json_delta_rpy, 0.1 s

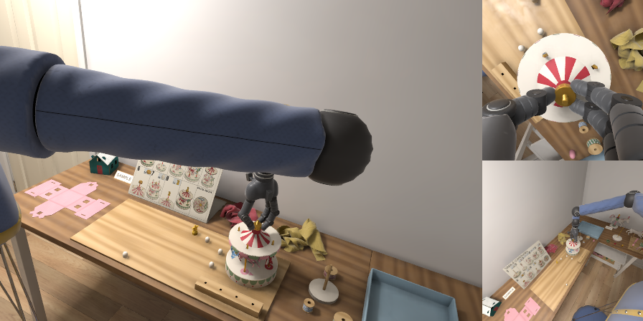R 766 -322 970, 0 0 -100, 93 -37 0, 18, tips 0 -20 176, 15 20 177, -15 20 177. Base. Camera 16 -803 1645, 71 54 -45, 64 -76 10

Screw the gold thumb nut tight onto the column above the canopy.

{"arm": {"grip": 0.13, "index": {"index_x": 0.0, "index_y": 2.0, "index_z": -1.0}, "middle": {"middle_x": 0.0, "middle_y": 2.1, "middle_z": -0.9}}}
